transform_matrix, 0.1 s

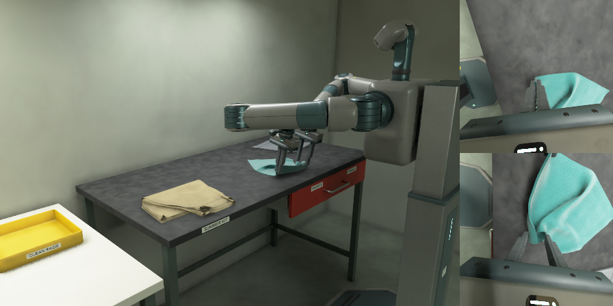R 505 -54 902, 21 0 -98, 98 0 21, 45. L 506 137 902, 21 0 -98, 98 0 21, 3. Base. Camera -485 1417 1432, 69 -67 -27, -70 -71 -2
right matrix: -0.002 0.978 0.207 0.505 1.000 0.002 0.000 -0.054 -0.001 0.207 -0.978 0.902; gripper: 0.045
left matrix: -0.003 0.978 0.206 0.506 1.000 0.004 -0.002 0.137 -0.003 0.206 -0.978 0.902; gripper: 0.003
base: 0.000 0.000 0.000

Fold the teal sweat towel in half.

right matrix: -0.002 0.984 0.179 0.505 1.000 0.001 0.002 -0.063 0.002 0.179 -0.984 0.901
left matrix: -0.003 0.979 0.204 0.506 1.000 0.004 -0.002 0.137 -0.003 0.204 -0.979 0.902; gripper: 0.000
